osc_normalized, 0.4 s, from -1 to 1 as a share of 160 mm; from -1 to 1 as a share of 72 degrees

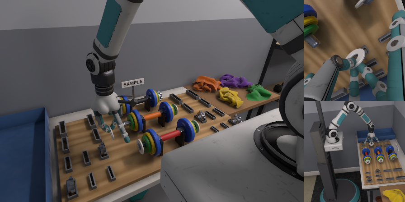R 529 217 140, -1 0 -100, -1 100 0, 1, tips 0 -7 145, 100 -32 140, 5 7 147, -6 7 147, -94 -30 143. Base. Camera -9 324 561, 76 -41 -50, -46 -89 1

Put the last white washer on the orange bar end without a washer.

[0.336, -0.329, -0.095, 0.000, 0.000, 0.000, 0.67, 0.000, 0.000, 0.000, 0.000, 0.000, 0.000, 0.000, 0.000, 0.000, 0.000, 0.000, 0.000, 0.000, 0.000, 0.000, 0.000, 0.000, 0.000]
